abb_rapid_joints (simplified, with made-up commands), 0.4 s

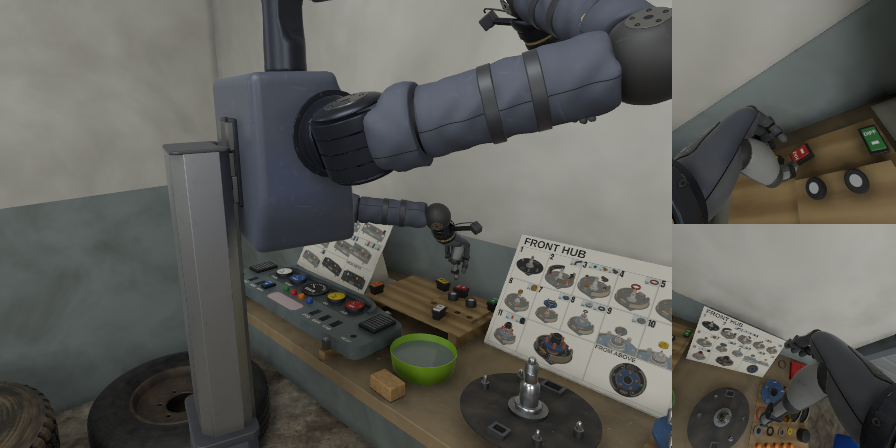R joints 110 47 -74 115 80 -98 66, 490 -165 1439, 0 0 -100, 100 0 0, 96, tips 15 -12 123, 21 106 124, 4 106 125, -13 107 122, -28 104 102. L joints 37 30 -51 76 10 -66 71, 636 251 975, 6 -3 -100, -88 -47 -4, 19, tips 14 -23 124, 15 -71 125, 7 -44 74, -10 -40 67, -21 -39 60. Torso joints 932. Base. Camera -215 -794 1492, 39 88 -27, 91 -41 -3
T_ROB_R: MoveAbsJ [109.6,47.1,-74.2,115.3,80.5,-97.6,66.0], v10, fine, tool0;
T_ROB_R: g_MoveTo 96.0;
T_ROB_R: Set_thumb [14.9,-12.0,123.1];
T_ROB_R: Set_index [21.1,105.6,124.2];
T_ROB_R: Set_middle [4.0,106.3,125.3];
T_ROB_R: Set_ring [-12.5,106.7,121.6];
T_ROB_R: Set_little [-28.1,104.4,102.2];
T_ROB_L: MoveAbsJ [37.5,29.6,-51.0,76.2,10.5,-65.7,71.0], v10, fine, tool0;
T_ROB_L: g_MoveTo 19.5;
T_ROB_L: Set_thumb [14.4,-22.9,123.8];
T_ROB_L: Set_index [14.8,-71.0,125.1];
T_ROB_L: Set_middle [6.6,-43.8,74.5];
T_ROB_L: Set_ring [-10.0,-39.9,66.6];
T_ROB_L: Set_little [-21.0,-38.9,59.6];
Set_torso [932.4];
Set_base [0.0,0.0,0.0];

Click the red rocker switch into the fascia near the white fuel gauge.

T_ROB_R: MoveAbsJ [109.6,47.0,-74.2,115.4,80.5,-97.6,66.1], v10, fine, tool0;
T_ROB_L: MoveAbsJ [39.8,25.5,-51.3,68.9,10.6,-67.8,70.5], v80, fine, tool0;
T_ROB_L: g_MoveTo 18.8;
T_ROB_L: Set_thumb [14.4,-23.0,123.8];
T_ROB_L: Set_index [14.7,-70.7,125.1];
T_ROB_L: Set_middle [6.5,-44.0,74.7];
T_ROB_L: Set_ring [-10.0,-40.0,66.5];
T_ROB_L: Set_little [-20.7,-38.9,59.7];
